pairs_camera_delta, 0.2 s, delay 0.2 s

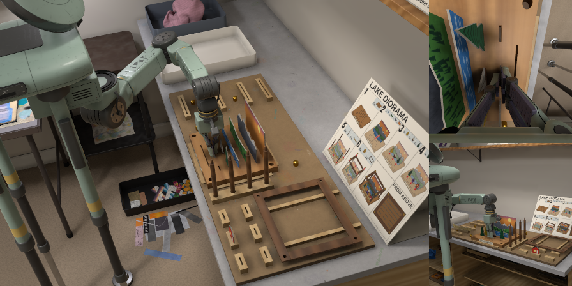R -6 21 1669, 9 77 63, -96 23 -14, 2. Base. Camera 1126, -9 -77 -63

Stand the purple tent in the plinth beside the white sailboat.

position x=-1 y=-5 z=-4 grip=+15 | base forward=+0 left=+0 turn_left=+0.0
